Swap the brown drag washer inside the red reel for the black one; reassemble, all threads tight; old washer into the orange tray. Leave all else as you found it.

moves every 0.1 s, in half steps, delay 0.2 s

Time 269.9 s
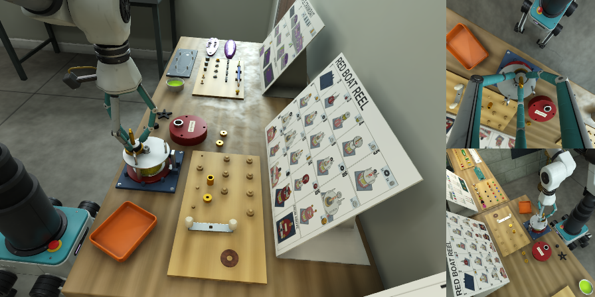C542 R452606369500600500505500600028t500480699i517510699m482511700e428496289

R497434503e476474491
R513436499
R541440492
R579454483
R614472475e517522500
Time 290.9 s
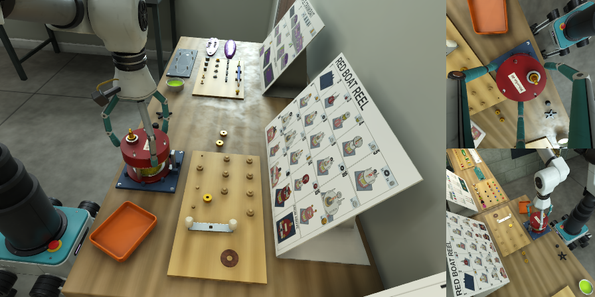C542 R460610369500600500452500587120t500434699i558534700m443533700e432505287

R497494503
R497486503
R497474503
R499464502
R499470502
hold
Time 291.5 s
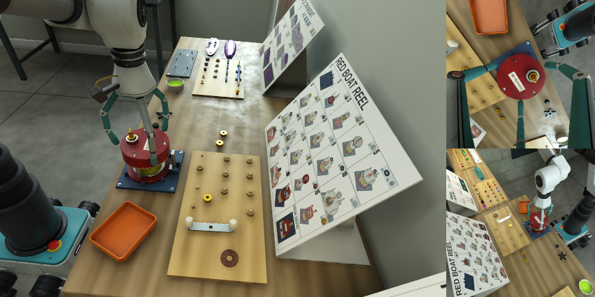C542 R460607369500600500452500587122t500433699i559534700m442534700e431504286

hold
hold
R497458501500490500500t500503500i498499500m502498500e487482495
R504424506500478500500t500509500i493496500m507496500
R532412529500466500500t500512500i490495500m510494500
R563432558497458501500t500512500i490495500m510494500
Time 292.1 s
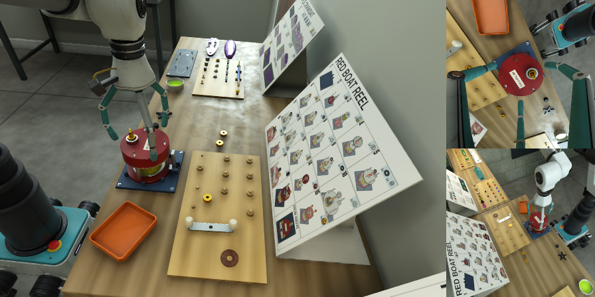C542 R460602369500600500449500586118t500435699i558533700m443533699e429501286

R596462584497454501500t500512500i490494500m510494500e549518590
R612482599498454499500t500512500i490494500m510494500e555528607
R619492603500454500500t500512500i490494500m510494500e556542616
R619498603501454498500t500512500i490494500m510494500e554550623
R622510602501454498500t500512500i489494500m510494500e548562627
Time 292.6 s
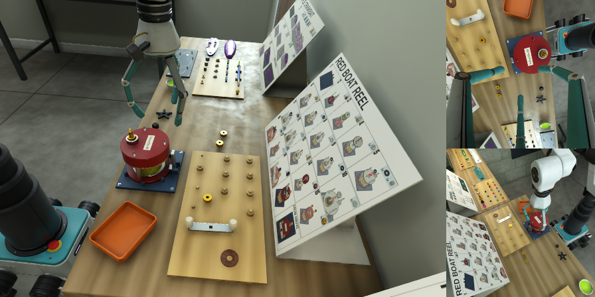C542 R474591380500600500428500569083t500454699i542524700m458524699e435502299

R617524598501454498500t500512500i489494500m510494500e541568633
R603556589501454498500t500512500i489494500m511494500e532578628
R587586576501454496500t500505500i489494500m511494500
R560618551500454496500t500505500i495497500m504498500
R536632529500456496500t500501500m501500500e517592545
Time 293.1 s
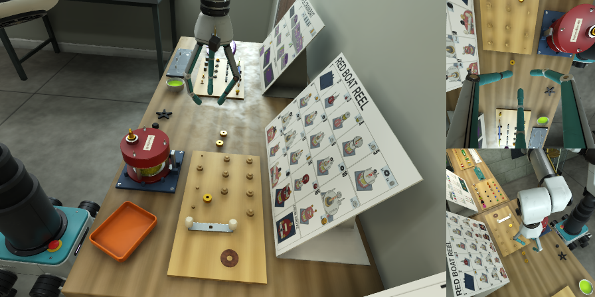C542 R500596402498600500408498539039t500476699i524514700m477513700e446518331

R517618513501464496500t500506499i494496498m506497498e514574520
R505588504501474496500t500501500i498499500m502499500
R499548502t500503499i495497499m504497499
R497522501501492498500t500498501i502501501m499501501
hold
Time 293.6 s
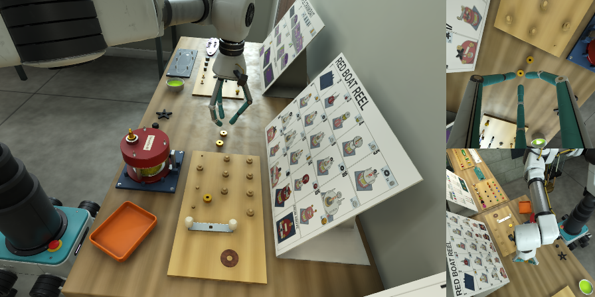C542 R507618407499600500401499514025t500481699i516509699m483510699e449531337

hold
Rm499500500
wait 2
R497518501
R496536499
R496542499
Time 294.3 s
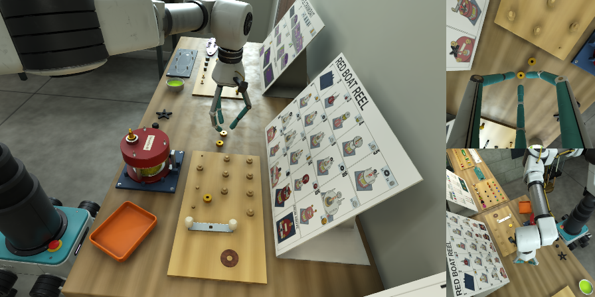C542 R507621407500600500401500511029t500479700i518510700m482510699e449533336

R497532501
R497518501
R497508503
R497504501
hold
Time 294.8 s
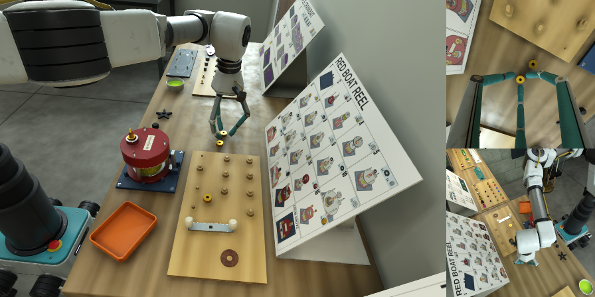C542 R507628407500600500401500511029t500479700i518510700m482510699e450537336

hold
hold
Rt500504500i497498500m502499500
Rt500506500i495497500m504498500
Rt500506500m504498500
Rt500506500i495497500m504498500
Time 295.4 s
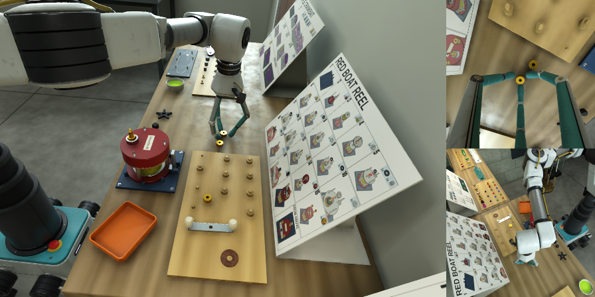C542 R507629407500600500401500511027t500480700i517510700m482510699e450537336

Rt500506500i495497500m504498500
Rt500501500i495497500m500499500
Rt500505498i495497498m505497498
Rt500509496i490494495m510494496
R499498502t500507497i493496496m509495497
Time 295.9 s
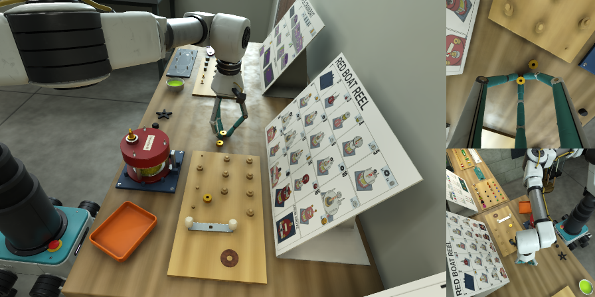C542 R507629407500600500401500511016t500486700i511507701m486508700e450537336

R499496502
R497494501
R497490501
R497486501i492496497
R497484501m509494496
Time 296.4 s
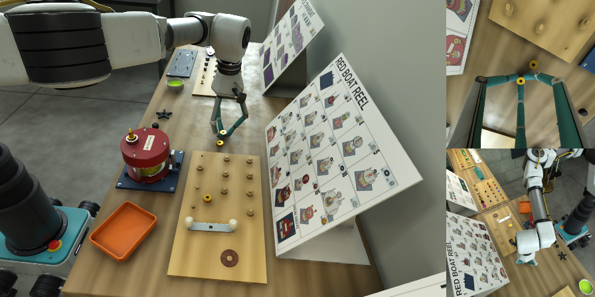C542 R507628407500600500401500511014t500488699i511506699m487508699e450537336

R497478503
R499452504498488499500t500506498e495476507
R497420501498472499500i491496497e494458504
R496386500500458500500t500507498m510494497e492444499
R490368494500448500500e492442488
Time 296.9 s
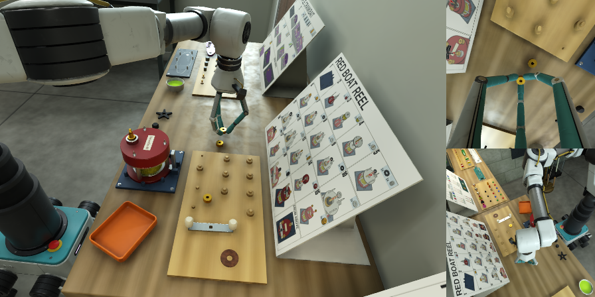C542 R507623407500600500400500508014t500488699i511507699m487508699e449533336

R476362480500444500500e491436469
R457370460500442500500e489434440
R432396438499440502500i490495497m511493496e486442407
R414426418499440502500t500507498e482452380
R402458405499440502500m512493496e479470365
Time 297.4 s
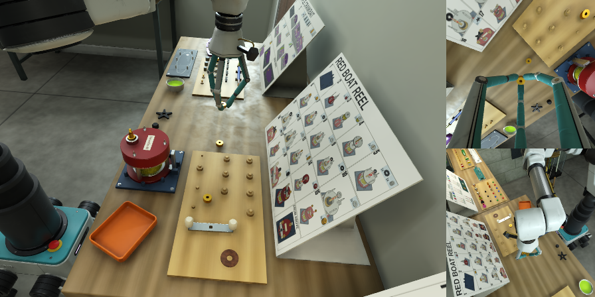C542 R503597403501600500405501470014t500488699i511507699m487508699e447519326

R395478400499442502500i490495496e471482363
R391492398499442502500e470496366
R391496398499442502500e460498369
R391500398499440502500
R391500398499442502500
